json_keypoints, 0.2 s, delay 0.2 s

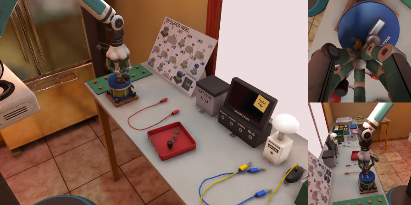R 586 6 160, 0 0 -100, 85 -52 0, 17, tips 0 -17 146, 15 -5 146, 11 13 146, -10 14 145, -16 -4 147. Camera -23 -933 810, 52 61 -60, 73 -68 -5
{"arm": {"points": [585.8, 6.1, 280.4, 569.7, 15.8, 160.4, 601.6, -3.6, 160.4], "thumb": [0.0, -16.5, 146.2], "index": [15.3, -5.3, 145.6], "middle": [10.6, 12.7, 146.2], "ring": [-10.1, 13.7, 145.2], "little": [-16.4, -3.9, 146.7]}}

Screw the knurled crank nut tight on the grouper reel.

{"arm": {"points": [585.0, 5.8, 280.9, 583.2, 16.9, 160.9, 587.2, -5.5, 160.9], "thumb": [0.0, 2.3, 134.4], "index": [-7.9, 4.2, 129.6], "middle": [-8.0, -8.6, 127.2], "ring": [4.1, -6.3, 129.0], "little": [12.5, 0.5, 127.7]}}
